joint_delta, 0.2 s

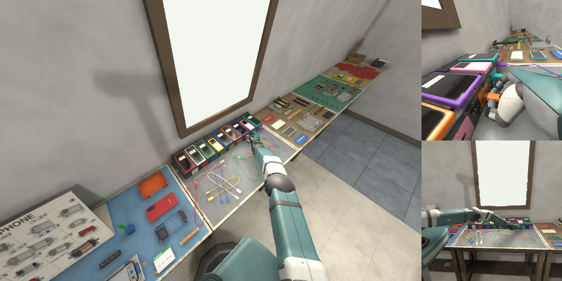R joints -44 90 37 -5 62, 640 613 17, 1 76 -66, 100 -2 0, 2, tips 14 35 105, 18 60 109, 7 45 62. Torso joints 698. Base. Head 52 50. Camera -11 233 826, 39 51 -77, 79 -62 0

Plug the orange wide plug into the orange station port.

R497501493504498498t506513494i504484490m500500501 B500500500
